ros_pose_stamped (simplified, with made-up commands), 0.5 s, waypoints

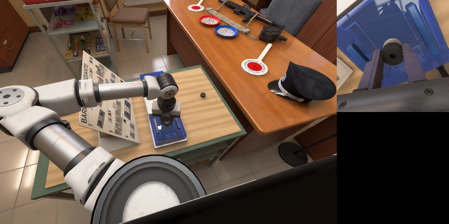R 560 -97 109, 0 0 -100, -34 -94 0, 29. Base. Camera 239 -19 669, 54 -15 -83, -26 -97 0
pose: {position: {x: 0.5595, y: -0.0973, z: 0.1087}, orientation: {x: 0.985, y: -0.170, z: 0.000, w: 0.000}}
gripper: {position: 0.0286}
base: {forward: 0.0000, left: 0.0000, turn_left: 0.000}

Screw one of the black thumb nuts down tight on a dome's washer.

pose: {position: {x: 0.5597, y: -0.0966, z: 0.1086}, orientation: {x: 0.742, y: -0.671, z: 0.000, w: 0.000}}
gripper: {position: 0.0000}
base: {forward: -0.0001, left: -0.0001, turn_left: 0.000}
